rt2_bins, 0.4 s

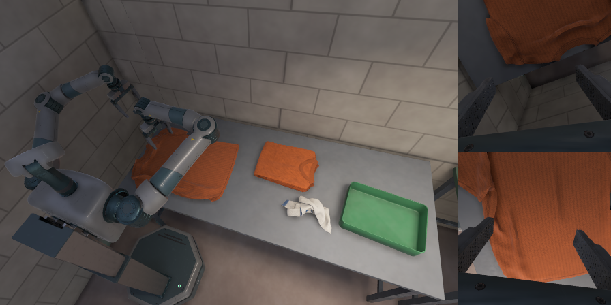R 526 -49 322, 4 1 -100, 95 -30 4, 116. L 657 203 377, 10 -8 -99, -96 27 -12, 116. Base. Camera -102 -780 1342, 51 27 -81, 34 -94 -10

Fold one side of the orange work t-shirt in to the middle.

0 152 85 153 127 133 162 4 107 124 160 137 139 160 4 128 128 128
